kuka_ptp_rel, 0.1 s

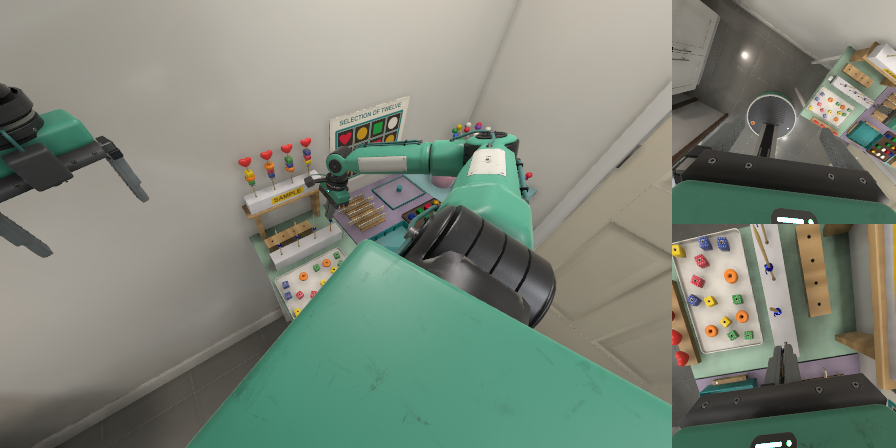R joints 14 77 -33 96 86 -66 -59, 478 -536 136, 8 20 -98, 93 -37 1, 3. L joints 111 11 -86 94 -69 96 -95, 497 -57 526, 0 0 -100, 0 -100 0, 110. Torso joints 767. Camera 101 -65 776, 39 -53 -75, -80 -59 0

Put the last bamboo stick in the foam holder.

R: GRIP(0.0)
L: PTP_REL {A1 0.00, A2 -0.03, A3 -0.01, A4 -0.05, A5 0.00, A6 0.01, A7 -0.02}
